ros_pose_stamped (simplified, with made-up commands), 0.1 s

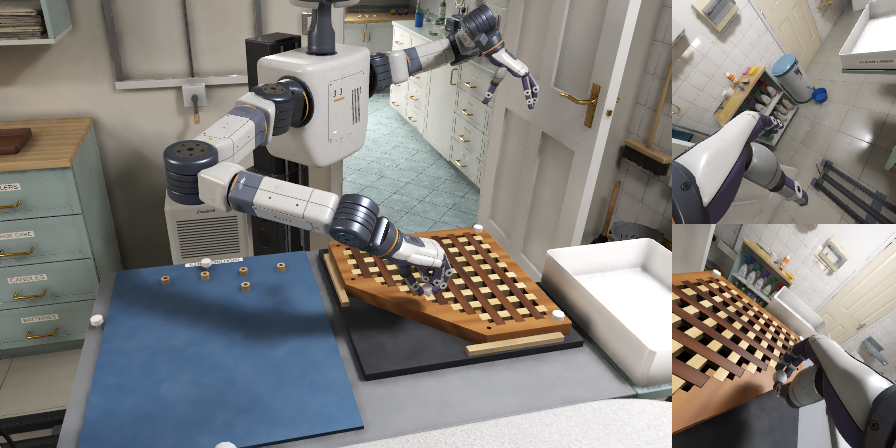R 565 -366 102, 15 18 -97, 65 73 23, 12, tips 14 34 124, 24 63 125, 6 60 125, -10 42 56, -22 41 51. L 450 299 279, 0 0 -100, -96 -30 0, 96, tips 15 12 123, 21 -106 124, 4 -106 125, -13 -107 122, -28 -104 102. Base. Camera 921 -1163 700, -51 72 -48, 81 58 1
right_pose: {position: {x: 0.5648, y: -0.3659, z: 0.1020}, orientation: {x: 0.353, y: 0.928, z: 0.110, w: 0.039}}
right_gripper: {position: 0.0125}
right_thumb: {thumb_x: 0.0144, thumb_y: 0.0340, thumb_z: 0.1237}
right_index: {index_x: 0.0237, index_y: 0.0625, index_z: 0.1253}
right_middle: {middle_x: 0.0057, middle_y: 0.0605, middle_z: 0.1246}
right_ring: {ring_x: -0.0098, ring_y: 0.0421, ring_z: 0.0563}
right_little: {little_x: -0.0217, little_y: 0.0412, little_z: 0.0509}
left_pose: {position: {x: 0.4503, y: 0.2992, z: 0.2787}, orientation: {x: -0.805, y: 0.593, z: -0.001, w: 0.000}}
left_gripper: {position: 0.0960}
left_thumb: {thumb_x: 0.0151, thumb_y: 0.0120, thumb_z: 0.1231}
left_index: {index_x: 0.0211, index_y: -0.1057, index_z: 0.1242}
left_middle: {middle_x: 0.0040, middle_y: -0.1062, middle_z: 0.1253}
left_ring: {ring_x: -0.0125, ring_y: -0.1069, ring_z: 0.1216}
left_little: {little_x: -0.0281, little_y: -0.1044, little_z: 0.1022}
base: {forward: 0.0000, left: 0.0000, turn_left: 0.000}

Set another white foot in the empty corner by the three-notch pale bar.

right_pose: {position: {x: 0.6222, y: -0.3567, z: 0.1021}, orientation: {x: 0.355, y: 0.925, z: 0.122, w: 0.052}}
right_gripper: {position: 0.0000}
right_thumb: {thumb_x: 0.0174, thumb_y: 0.0480, thumb_z: 0.1197}
right_index: {index_x: 0.0221, index_y: 0.0531, index_z: 0.1224}
right_middle: {middle_x: 0.0054, middle_y: 0.0542, middle_z: 0.1214}
right_ring: {ring_x: -0.0098, ring_y: 0.0431, ring_z: 0.0553}
right_little: {little_x: -0.0216, little_y: 0.0422, little_z: 0.0509}
left_pose: {position: {x: 0.4505, y: 0.2993, z: 0.2788}, orientation: {x: -0.805, y: 0.593, z: -0.002, w: 0.000}}
base: {forward: 0.0000, left: 0.0001, turn_left: 0.000}
